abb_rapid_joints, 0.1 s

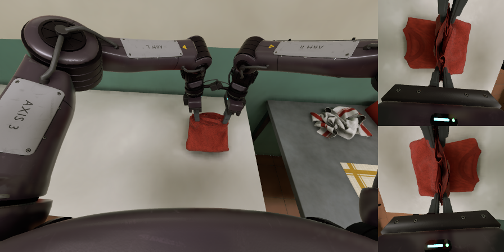R joints 110 31 -122 88 -68 29 60, 510 -157 148, -15 13 -98, 99 -6 -16, 8. L joints 105 -1 -118 66 -67 36 67, 520 -36 152, -17 -11 -98, -99 5 16, 7. Torso joints 737. Base. Head 0 54. Camera 130 -1 637, 58 0 -82, 0 -100 0
T_ROB_R: MoveAbsJ [109.8,30.5,-122.0,87.7,-67.6,29.1,60.0], vmax, fine, tool0;
T_ROB_R: g_MoveTo 7.8;
T_ROB_L: MoveAbsJ [105.4,-0.8,-118.3,66.3,-66.8,36.4,66.7], vmax, fine, tool0;
T_ROB_L: g_MoveTo 7.5;
Set_torso [736.9];
Set_base [0.0,0.0,0.0];
Set_head [0.0,54.4];

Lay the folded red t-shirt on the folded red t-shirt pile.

T_ROB_R: MoveAbsJ [108.3,28.2,-122.8,82.8,-67.4,30.5,57.7], vmax, fine, tool0;
T_ROB_R: g_MoveTo 6.4;
T_ROB_L: MoveAbsJ [103.9,-3.4,-120.6,60.2,-66.4,39.0,63.7], vmax, fine, tool0;
T_ROB_L: g_MoveTo 6.7;
Set_base [-0.1,-0.2,0.0];
Set_head [0.0,54.3];
